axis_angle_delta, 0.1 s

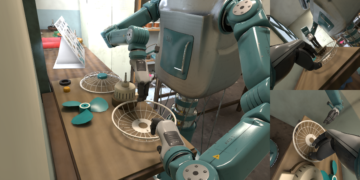R 355 95 96, -4 -15 -99, 30 94 -15, 26, tips 15 26 124, 21 67 125, 4 67 125. L 420 319 81, -15 -62 -77, 19 74 -64, 30, tips 15 -24 125, 21 -70 125, 4 -69 125. Base. Camera 684 630 440, -44 -77 -46, -89 46 6

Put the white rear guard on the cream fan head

right position: -0.9 -0.6 0.0; rotation: -0.11 0.09 -0.99 3.5; gripper: 2.6; thumb: 0.0 0.0 0.0; index: 0.0 0.0 0.0
left position: 0.5 -1.0 0.1; rotation: 0.37 0.04 -0.93 3.8; gripper: 3.0; thumb: 0.0 0.0 0.0; middle: 0.0 -0.1 0.0
base: 0.0 0.0 0.0
